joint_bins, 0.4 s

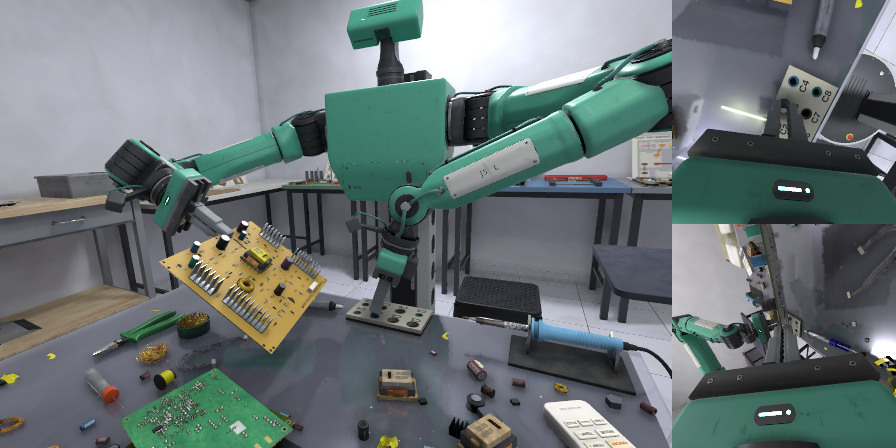R joints 65 48 -62 94 119 -71 28, 592 -142 202, -14 79 -60, 9 -59 -80, 2. L joints 93 38 -120 123 72 -47 9, 443 83 39, 5 -32 -95, -99 -17 0, 10. Torso joints 569. Base. Camera 1018 289 333, -88 -43 -21, -43 90 -5

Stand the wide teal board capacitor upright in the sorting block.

129 128 128 128 128 127 129 0 139 95 123 115 152 93 137 0 125 128 128 128
